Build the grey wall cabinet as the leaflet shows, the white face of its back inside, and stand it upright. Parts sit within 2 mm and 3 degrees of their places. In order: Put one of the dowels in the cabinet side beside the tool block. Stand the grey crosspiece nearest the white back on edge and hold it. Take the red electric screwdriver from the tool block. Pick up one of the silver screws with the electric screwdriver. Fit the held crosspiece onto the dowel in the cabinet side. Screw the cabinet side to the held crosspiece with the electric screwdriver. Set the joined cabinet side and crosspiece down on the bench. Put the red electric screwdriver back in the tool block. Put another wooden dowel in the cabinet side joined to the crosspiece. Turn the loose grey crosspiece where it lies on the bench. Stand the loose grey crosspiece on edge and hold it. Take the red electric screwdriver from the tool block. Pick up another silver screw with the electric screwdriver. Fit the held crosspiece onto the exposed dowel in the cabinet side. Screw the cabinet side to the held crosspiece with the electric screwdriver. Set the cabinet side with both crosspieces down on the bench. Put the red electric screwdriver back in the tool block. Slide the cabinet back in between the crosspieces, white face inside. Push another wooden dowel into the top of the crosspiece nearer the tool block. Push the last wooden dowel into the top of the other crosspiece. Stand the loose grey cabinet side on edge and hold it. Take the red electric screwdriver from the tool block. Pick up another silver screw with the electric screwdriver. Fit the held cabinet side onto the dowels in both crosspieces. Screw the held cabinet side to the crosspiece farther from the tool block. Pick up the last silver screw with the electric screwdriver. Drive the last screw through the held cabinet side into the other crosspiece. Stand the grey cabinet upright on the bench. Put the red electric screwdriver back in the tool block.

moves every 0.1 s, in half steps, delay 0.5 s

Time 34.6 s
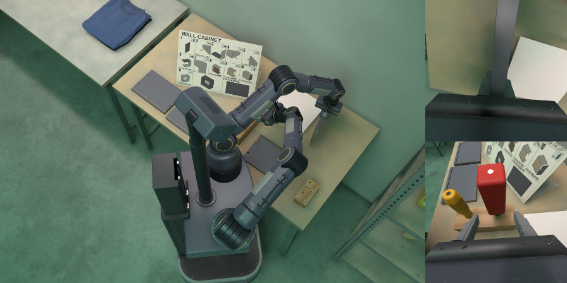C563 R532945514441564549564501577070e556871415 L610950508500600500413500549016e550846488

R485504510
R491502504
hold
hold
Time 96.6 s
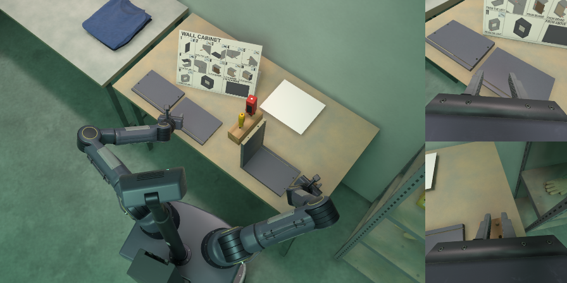C563 R598962430555566550567500426020e575856362 L435952515513564576599500483050e357888449

R501518498
R501524498
R501520498
R499512497
hold
R498500499
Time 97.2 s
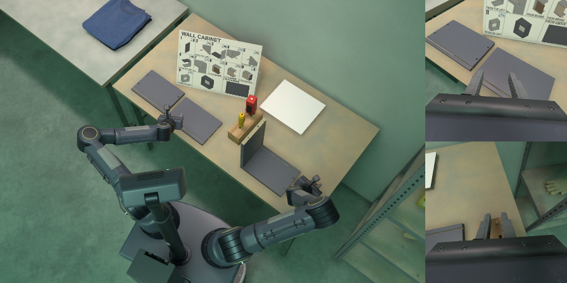C563 R598963430555566550567500426020e576857362 L435952515513564576599500483050e357888449

R500500500500500500480
hold
R499498497
hold
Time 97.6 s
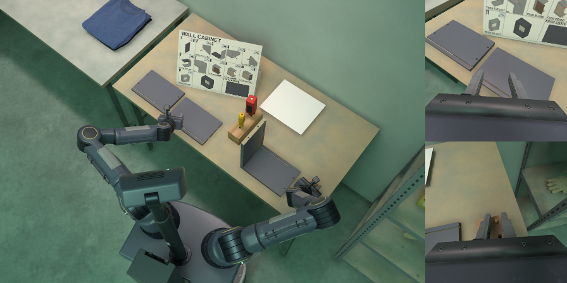C563 R598968430555566550567500426020e578861363 L435952515513564576599500483050e357888449

hold
hold
hold
hold
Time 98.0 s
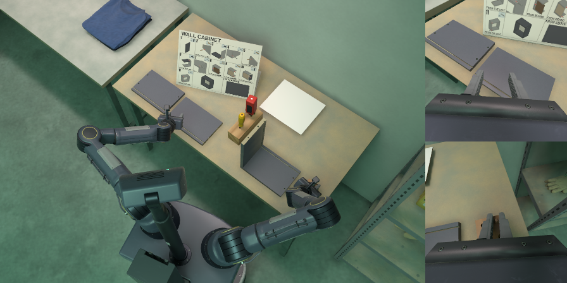C563 R598968430555566550567500426007e578862363 L435952515513564576599500483050e357888449

R498494499
R498488499
R498480499
R497472501
R484472507
R468474516500502500500
R443486531500504500500
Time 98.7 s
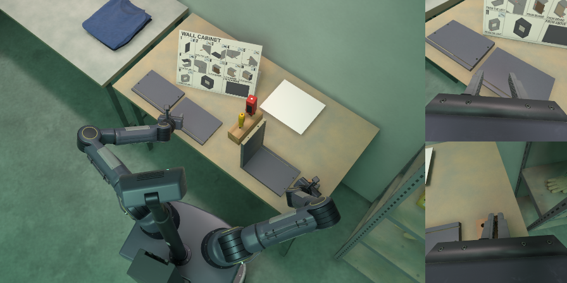C563 R598967430555566550567500426006e578861363 L435952515513564576599500483050e357888449

R424496544500504500500
R418506545500504500500
R425512542500504500500
R449526528500504500500
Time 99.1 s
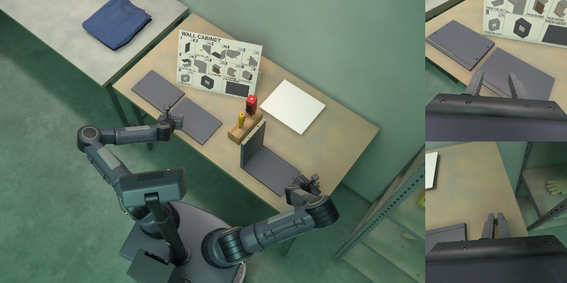C563 R595962432555567550567500426006e575857363 L435952515513564576599500483050e357888449

R478534510e496532539
R493530500e501526522
R498518499
R499510497
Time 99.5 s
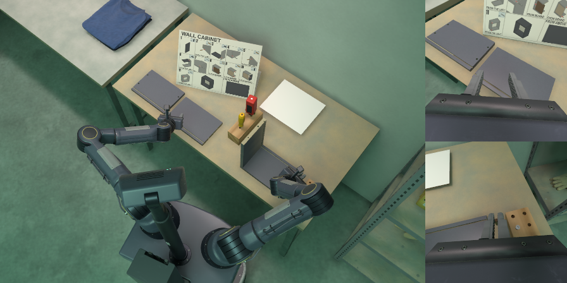C563 R580962441557567549565500424006e572858374 L435952515513564576599500483050e357888449

hold
hold
hold
R501502498
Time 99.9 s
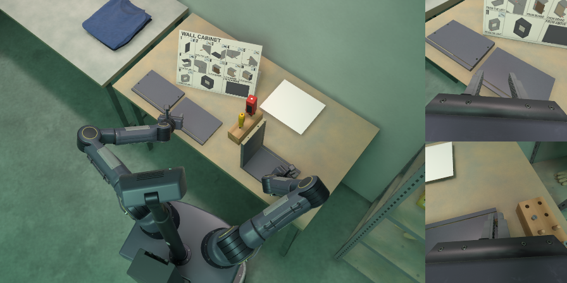C563 R575968444557567548564500423006e571864383 L435952515513564576599500483050e357888449

R500508500
R500512500
R501512498
R501510498
R501510498
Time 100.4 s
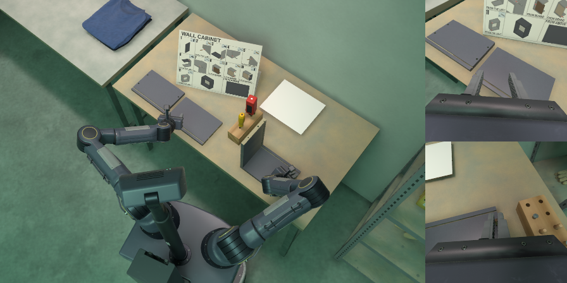C563 R575969444557567548564500423006e571866383 L435952515513564576599500483050e357888449

R499508497
R499506497
R499506497
hold
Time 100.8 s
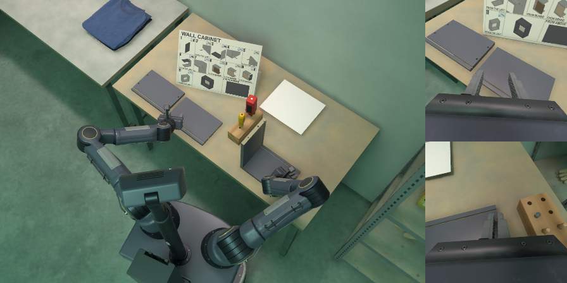C563 R575972444557567548564500423006e572868384 L435952515513564576599500483050e357888449

hold
R499506497
R499508497
R499512497
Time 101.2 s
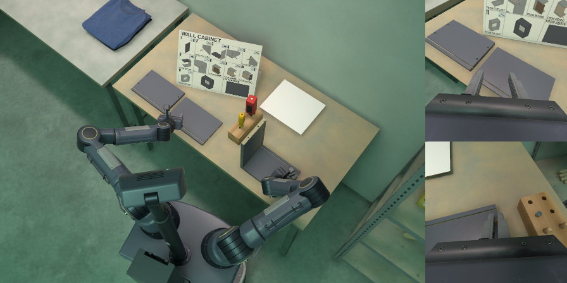C563 R575973444558566548564500423006e572869384 L435952515513564576599500483050e357888449

R499516497
R499518497
R499520497
R499520497
R499520497
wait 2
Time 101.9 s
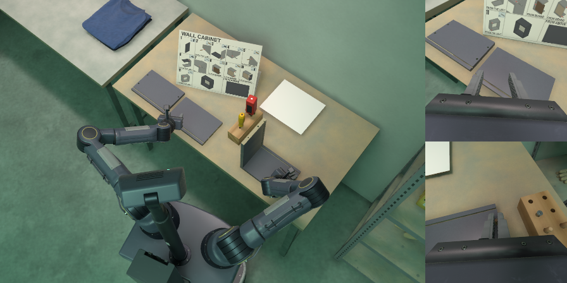C563 R575973444558566548564500423006e573870385 L435952515513564576599500483050e357888449

R499514497498500503500
R499508497499500502500
R499504497
R499500497500500500514
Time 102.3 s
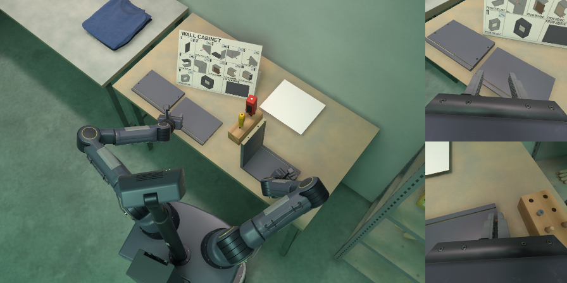C563 R575974444559565548564500423006e573872385 L434952515513564576599500483050e357888449

R499498497
hold
hold
hold
hold
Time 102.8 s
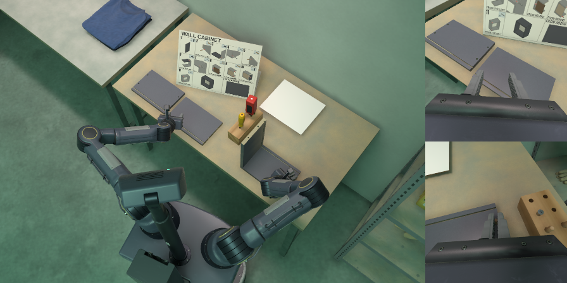C563 R575974444559565548564500423006e573872385 L435952515513564576599500483050e357888449

hold
hold
R500492500 L512498491503508499500
R500482500 L526496483505516499540
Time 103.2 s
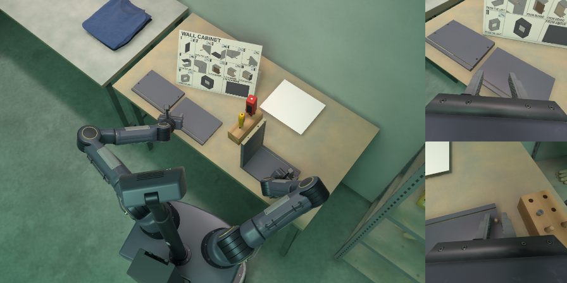C563 R575974444559565548564500423020e573871385 L435952515513564576599500483050e357888449

R498470499 L549494468513530498540
R499462497 L572494456517544498540
R499466497 L591494455517556498540
R501476498 L604496461518562501540
R501488498 L612504475516564505540
L614512487513566510530
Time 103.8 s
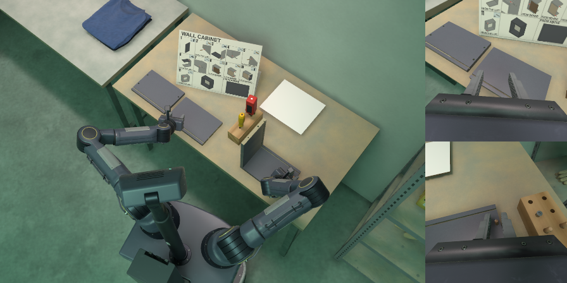C563 R575972444559565548564500423020e572870385 L437952514518562576597500477050e356888449

L605520489512566516500
R501500498 L593526482509566521500
L573530478506564526500
L556534479505562531500
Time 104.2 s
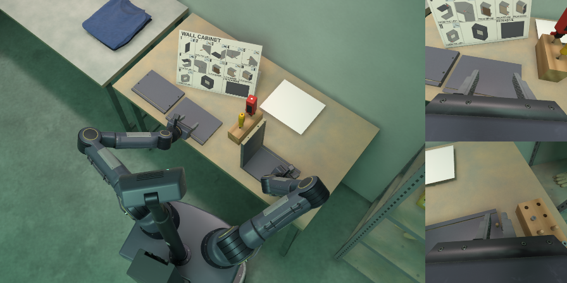C563 R575966444559565548564500423020e571864382 L456951505547553571581505442074e357892450

L536536482504560537500
L518536485502554540500
L501532491503550543500
L485528498502546545500
